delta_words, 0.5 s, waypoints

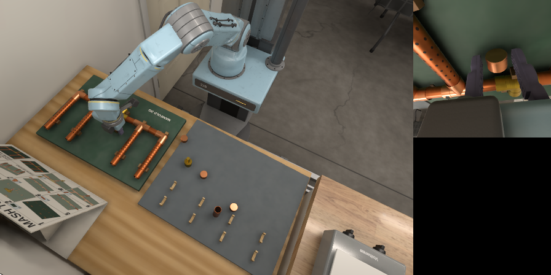R -258 842 471, 1 100 3, -88 -1 47, 36. Base. Camera 883, 6 88 47, 100 -7 0

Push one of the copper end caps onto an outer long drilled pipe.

R down 3 away 3 tipnear 21 tipleft 11 close 36
